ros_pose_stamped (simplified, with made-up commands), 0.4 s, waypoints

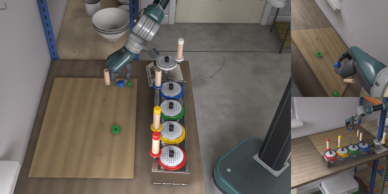R 623 -374 160, 1 0 -100, 97 -25 1, 8, tips 15 29 124, 16 61 125, 6 44 64, -10 42 57, -22 41 51. Base. Camera 1140 371 1047, -44 -52 -73, -77 64 1
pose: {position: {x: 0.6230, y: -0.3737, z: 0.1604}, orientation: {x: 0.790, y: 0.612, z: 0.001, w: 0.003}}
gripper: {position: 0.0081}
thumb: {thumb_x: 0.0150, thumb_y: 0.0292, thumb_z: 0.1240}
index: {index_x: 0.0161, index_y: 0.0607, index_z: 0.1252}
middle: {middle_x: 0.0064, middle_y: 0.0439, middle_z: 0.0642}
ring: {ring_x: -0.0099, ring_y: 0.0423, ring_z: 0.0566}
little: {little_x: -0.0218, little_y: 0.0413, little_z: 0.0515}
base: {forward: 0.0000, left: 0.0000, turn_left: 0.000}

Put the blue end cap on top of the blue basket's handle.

pose: {position: {x: 0.5489, y: -0.3508, z: 0.2190}, orientation: {x: 0.827, y: 0.562, z: 0.000, w: 0.001}}
gripper: {position: 0.0000}
thumb: {thumb_x: 0.0162, thumb_y: 0.0454, thumb_z: 0.1192}
index: {index_x: 0.0184, index_y: 0.0450, index_z: 0.1193}
middle: {middle_x: 0.0064, middle_y: 0.0449, middle_z: 0.0622}
ring: {ring_x: -0.0099, ring_y: 0.0433, ring_z: 0.0556}
little: {little_x: -0.0215, little_y: 0.0414, little_z: 0.0512}
